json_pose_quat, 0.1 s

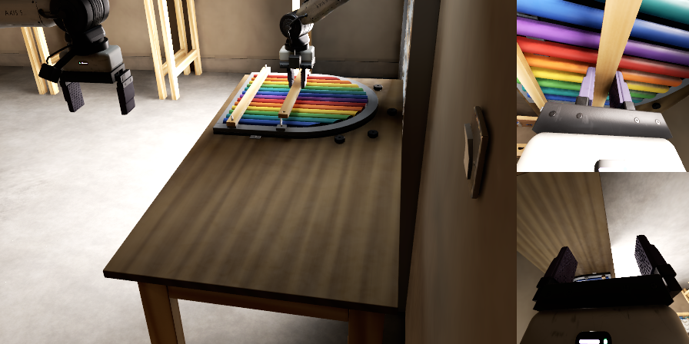R 442 73 298, 0 0 -100, 0 -100 0, 94. L -234 314 90, 0 0 -100, 0 100 0, 25. Base. Camera 1254 589 669, -83 -23 -50, -24 97 -6
{"right": {"position": [0.442, 0.073, 0.298], "rotation": [0.000, -1.000, 0.000, 0.000], "gripper": 0.094}, "left": {"position": [-0.234, 0.314, 0.090], "rotation": [0.000, 0.000, -1.000, 0.000], "gripper": 0.025}, "base": [0.000, 0.000, 0.000]}

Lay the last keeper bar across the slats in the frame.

{"right": {"position": [0.443, 0.074, 0.298]}, "left": {"position": [-0.260, 0.302, 0.083], "rotation": [0.002, 0.000, -1.000, 0.000], "gripper": 0.000}}
